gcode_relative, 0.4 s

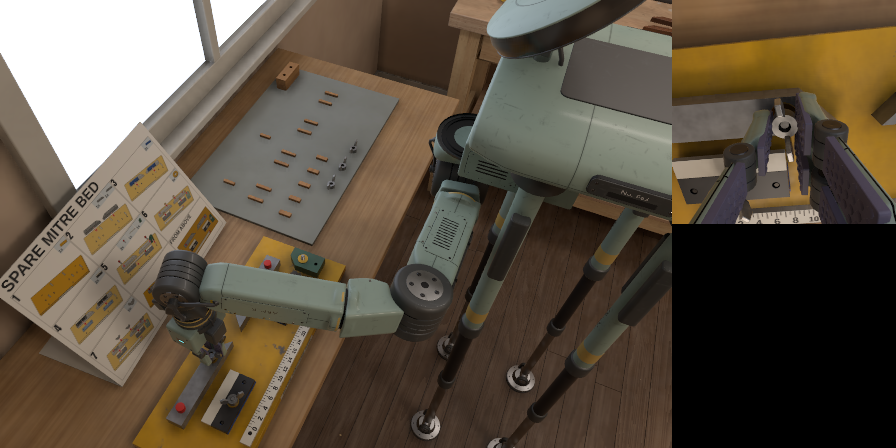R 539 497 70, 0 0 -100, -9 -100 0, 15. Base. Camera 160 802 1007, 24 -57 -79, -92 -40 1

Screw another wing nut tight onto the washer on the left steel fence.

G91 G1 X0.0 Y0.0 Z0.0 A0.0 B0.0 C0.0 S38.7
